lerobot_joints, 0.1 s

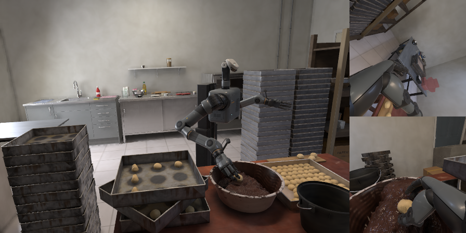R joints -51 24 21 126 4 -30 94, 332 -552 138, 69 13 -71, 27 -96 10, 56, tips 17 11 124, 27 83 125, 6 83 124, -13 40 67. L joints -42 35 43 144 -126 36 -66, 435 352 386, 87 -50 2, -47 -80 37, 96, tips 17 13 122, 29 -106 123, 6 -107 125, -18 -107 121. Torso joints 664. Base. Camera 658 -1586 722, -56 80 -23, 83 56 -4
{"right_j1.pos": -51.0, "right_j2.pos": 24.3, "right_j3.pos": 21.0, "right_j4.pos": 126.5, "right_j5.pos": 4.4, "right_j6.pos": -29.5, "right_j7.pos": 93.5, "right_grip.pos": 59, "right_thumb_x.pos": 16.7, "right_thumb_y.pos": 10.5, "right_thumb_z.pos": 123.8, "right_index_x.pos": 26.8, "right_index_y.pos": 83.1, "right_index_z.pos": 125.1, "right_middle_x.pos": 5.6, "right_middle_y.pos": 83.4, "right_middle_z.pos": 124.5, "right_ring_x.pos": -13.1, "right_ring_y.pos": 40.3, "right_ring_z.pos": 66.7, "left_j1.pos": -41.6, "left_j2.pos": 35.4, "left_j3.pos": 43.1, "left_j4.pos": 143.7, "left_j5.pos": -125.8, "left_j6.pos": 35.8, "left_j7.pos": -65.5, "left_grip.pos": 100, "left_thumb_x.pos": 16.8, "left_thumb_y.pos": 12.7, "left_thumb_z.pos": 121.9, "left_index_x.pos": 29.1, "left_index_y.pos": -106.0, "left_index_z.pos": 123.5, "left_middle_x.pos": 5.6, "left_middle_y.pos": -106.9, "left_middle_z.pos": 124.6, "left_ring_x.pos": -18.0, "left_ring_y.pos": -107.0, "left_ring_z.pos": 121.0, "t1.pos": 663.6, "forward.pos": 0.0, "left.pos": 0.0, "turn_left.pos": 0.0}

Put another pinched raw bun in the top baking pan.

{"right_j1.pos": -50.5, "right_j2.pos": 23.6, "right_j3.pos": 20.6, "right_j4.pos": 125.8, "right_j5.pos": 3.7, "right_j6.pos": -29.1, "right_j7.pos": 93.3, "right_grip.pos": 59, "right_thumb_x.pos": 16.8, "right_thumb_y.pos": 10.4, "right_thumb_z.pos": 123.8, "right_index_x.pos": 26.8, "right_index_y.pos": 83.3, "right_index_z.pos": 125.1, "right_middle_x.pos": 5.6, "right_middle_y.pos": 83.3, "right_middle_z.pos": 124.5, "right_ring_x.pos": -13.1, "right_ring_y.pos": 40.4, "right_ring_z.pos": 66.4, "left_j1.pos": -41.6, "left_j2.pos": 35.4, "left_j3.pos": 43.1, "left_j4.pos": 143.7, "left_j5.pos": -125.8, "left_j6.pos": 35.8, "left_j7.pos": -65.5, "left_grip.pos": 100, "left_thumb_x.pos": 16.8, "left_thumb_y.pos": 12.7, "left_thumb_z.pos": 121.9, "left_index_x.pos": 29.1, "left_index_y.pos": -105.9, "left_index_z.pos": 123.5, "left_middle_x.pos": 5.6, "left_middle_y.pos": -106.9, "left_middle_z.pos": 124.6, "left_ring_x.pos": -18.0, "left_ring_y.pos": -107.0, "left_ring_z.pos": 121.0, "t1.pos": 663.6, "forward.pos": 0.1, "left.pos": 0.0, "turn_left.pos": 0.0}
